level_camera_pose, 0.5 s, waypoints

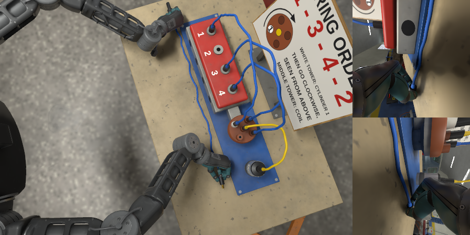R 175 1094 -66, 18 62 -77, 97 -1 22, 3, tips 15 33 124, 16 59 125, 6 44 70, -10 40 61. L -14 1091 592, -13 64 76, -97 7 -23, 7, tips 15 -31 124, 16 -62 125, 6 -44 72, -10 -40 64. Base. Camera 1956, 0 99 15, 100 0 0
R544773233518562423597499522003t500500500i500500500m500500500r500500500 L496773398487564576403507477007t500500500i500500500m500500500r500500500 B500500500

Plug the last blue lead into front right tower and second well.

R544773233518562423597499522000t503526489i505474488m500500496r500501496 L496773398487564576403507477000t502485496i501515495m500500494r500500496
